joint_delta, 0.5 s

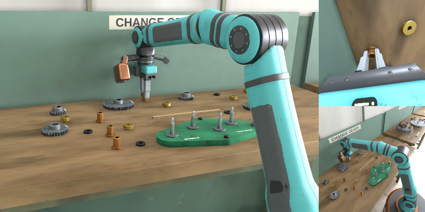R joints -2 18 82 0 79 -86, 842 21 28, 0 0 -100, -100 4 0, 19. Base. Camera -344 660 408, 82 -49 -30, -51 -86 2

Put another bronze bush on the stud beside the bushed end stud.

R515419553500529705481 B500500500
